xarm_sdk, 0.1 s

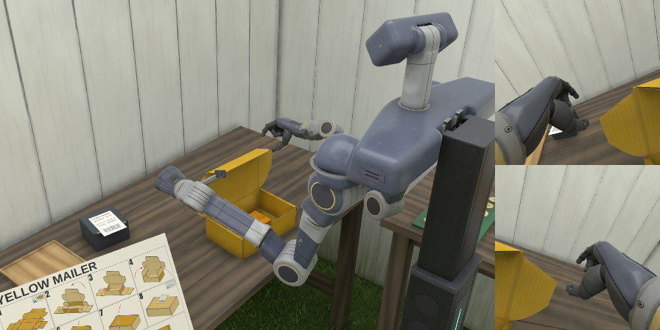R 637 -235 1015, 58 27 -77, 81 -10 57, 32, tips 15 14 124, 15 79 125, 6 44 74, -10 40 66, -22 39 59. L 660 195 1016, 55 -33 -77, -82 -2 -57, 32, tips 15 -14 124, 15 -79 126, 6 -44 75, -10 -40 66, -21 -39 59. Base. Camera -444 1101 1904, 57 -65 -50, -75 -66 0
right.set_servo_cartesian([637.4, -234.5, 1015.3, 143.3, -16.3, 94.7])
right.set_gripper_position(286)
right.move_thumb(14.8, 14.0, 124.2)
right.move_index(14.8, 79.1, 125.3)
right.move_middle(6.3, 43.6, 74.0)
right.move_ring(-9.8, 40.1, 66.0)
right.move_little(-21.7, 39.4, 59.1)
left.set_servo_cartesian([660.0, 194.9, 1016.2, -143.4, -16.4, -100.2])
left.set_gripper_position(286)
left.move_thumb(15.0, -14.2, 124.4)
left.move_index(15.3, -79.3, 125.6)
left.move_middle(6.1, -43.8, 74.7)
left.move_ring(-9.9, -39.9, 66.4)
left.move_little(-21.3, -38.6, 59.4)
base.move(0.0, 0.0, 0.0)

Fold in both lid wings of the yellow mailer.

right.set_servo_cartesian([637.7, -234.1, 1015.5, 143.3, -16.3, 94.8])
right.set_gripper_position(284)
right.move_thumb(14.9, 14.0, 124.2)
right.move_index(14.8, 79.3, 125.3)
right.move_middle(6.3, 43.6, 74.1)
right.move_ring(-9.9, 39.7, 65.8)
right.move_little(-21.5, 39.3, 58.7)
left.set_servo_cartesian([660.3, 194.1, 1015.6, -143.4, -16.4, -100.2])
left.set_gripper_position(284)
left.move_thumb(14.2, -13.8, 124.5)
left.move_index(15.3, -79.2, 125.6)
left.move_middle(6.1, -43.8, 74.8)
left.move_ring(-10.7, -40.0, 65.9)
left.move_little(-20.9, -39.1, 59.2)
base.move(-0.1, 0.0, 0.0)
